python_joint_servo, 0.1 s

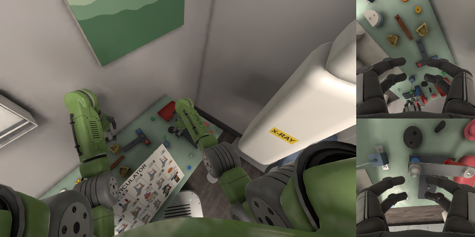R joints -14 -10 81 15 32 -103 98, 509 -89 910, -1 0 -100, 63 -78 0, 37, tips 18 -27 132, 18 26 130, -18 26 131, -18 -26 130. L joints 14 -30 96 47 120 148 -65, 451 292 1063, 0 0 -100, 99 16 0, 37, tips 18 26 130, 18 -26 131, -18 -26 130, -18 26 130. Torso joints 825. Base. Head -7 56. Camera 105 -8 1660, 56 -7 -83, -12 -99 0
right.servo_j([-0.248, -0.182, 1.414, 0.256, 0.563, -1.799, 1.703])
right.gripper.move(0.037)
right.move_thumb(0.018, -0.027, 0.132)
right.move_index(0.018, 0.026, 0.130)
right.move_middle(-0.018, 0.026, 0.131)
right.move_ring(-0.018, -0.026, 0.130)
left.servo_j([0.250, -0.525, 1.676, 0.821, 2.096, 2.581, -1.141])
left.gripper.move(0.037)
left.move_thumb(0.018, 0.026, 0.130)
left.move_index(0.018, -0.026, 0.131)
left.move_middle(-0.018, -0.026, 0.130)
left.move_ring(-0.018, 0.026, 0.130)
torso.move(0.825)
base.move(0.000, 0.000, 0.000)
head.move(-0.120, 0.972)

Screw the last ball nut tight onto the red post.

right.servo_j([-0.237, -0.277, 1.493, 0.322, 0.603, -1.867, 1.620])
right.move_thumb(0.018, -0.026, 0.130)
right.move_middle(-0.018, 0.027, 0.131)
left.servo_j([0.250, -0.526, 1.681, 0.819, 2.094, 2.584, -1.143])
left.gripper.move(0.036)
left.move_thumb(0.018, 0.026, 0.129)
left.move_index(0.018, -0.026, 0.130)
left.move_middle(-0.018, -0.025, 0.130)
torso.move(0.824)
